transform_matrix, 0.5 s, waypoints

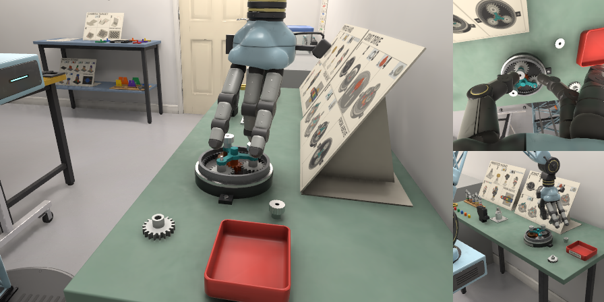R 695 16 123, -1 0 -100, -30 -96 0, 35, tips 0 -31 175, 30 119 162, 0 28 178, -30 124 157. Camera 681 -533 313, -7 91 -40, 100 8 1
matrix: 0.955 -0.297 -0.006 0.695 -0.297 -0.955 0.001 0.016 -0.006 0.001 -1.000 0.123; gripper: 0.035; thumb: 0.000 -0.031 0.175; index: 0.030 0.119 0.162; middle: 0.000 0.028 0.178; ring: -0.030 0.124 0.157

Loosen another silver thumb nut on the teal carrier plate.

matrix: 0.515 -0.857 -0.006 0.687 -0.857 -0.515 -0.003 0.040 -0.001 0.007 -1.000 0.117; gripper: 0.036; index: 0.030 0.125 0.157; middle: 0.000 0.029 0.178
